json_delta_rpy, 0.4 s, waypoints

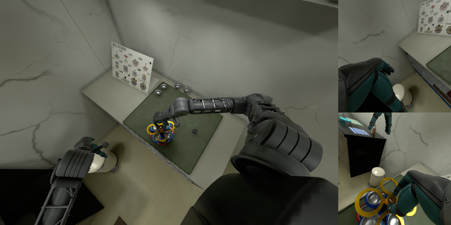R 398 -197 1014, -9 15 -98, 88 48 -1, 13, tips 17 25 124, 17 60 125, 7 45 63, -10 43 56. L 526 102 1107, 0 0 -100, -100 0 0, 96, tips 15 12 123, 21 -106 124, 4 -106 125, -13 -107 122. Base. Camera 201 -48 1673, 29 -35 -89, -76 -65 0

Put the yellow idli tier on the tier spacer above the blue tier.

{"right": {"position": {"x": 2.8, "y": -0.2, "z": -18.0}, "rotation": {"roll": -0.3, "pitch": -0.2, "yaw": 1.0}, "grip": 0.00, "thumb": {"thumb_x": 1.2, "thumb_y": 16.1, "thumb_z": -4.1}, "index": {"index_x": 2.0, "index_y": -15.5, "index_z": -5.9}, "middle": {"middle_x": 0.0, "middle_y": 0.1, "middle_z": 0.0}, "ring": {"ring_x": 0.0, "ring_y": -0.4, "ring_z": 0.3}}, "left": {"position": {"x": 0.1, "y": 0.3, "z": 0.6}}, "base": {"forward": -0.5, "left": -0.1, "turn_left": 0.0}}
